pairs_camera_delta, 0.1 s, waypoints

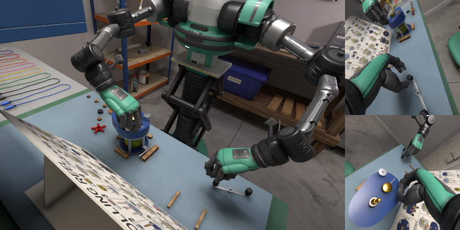R -137 34 552, -9 80 59, 91 31 -28, 19, tips 15 28 125, 24 62 125, 6 63 126, -10 40 66, -22 39 60. L 145 179 528, -15 78 61, 96 26 -10, 31, tips 15 -24 124, 24 -70 126, 6 -70 125, -10 -40 66, -22 -39 59. Base. Camera 525, 12 -79 -60

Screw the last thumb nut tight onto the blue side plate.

R: position x=-1 y=+2 z=+0 rotation rx=-1.2 ry=+9.7 rz=+8.3 grip=-16 thumb thumb_x=+1 thumb_y=+9 thumb_z=-3 index index_x=-1 index_y=-2 index_z=-1 middle middle_x=+0 middle_y=-4 middle_z=-3 ring ring_x=+0 ring_y=+1 ring_z=-3 little little_x=+1 little_y=+0 little_z=-2 | L: position x=+0 y=+1 z=+0 grip=+1 thumb thumb_x=+0 thumb_y=+0 thumb_z=+0 index index_x=+0 index_y=+0 index_z=+0 middle middle_x=+0 middle_y=+0 middle_z=+0 ring ring_x=+0 ring_y=+0 ring_z=+0 little little_x=+0 little_y=+0 little_z=+0 | base forward=+0 left=+0 turn_left=+0.0
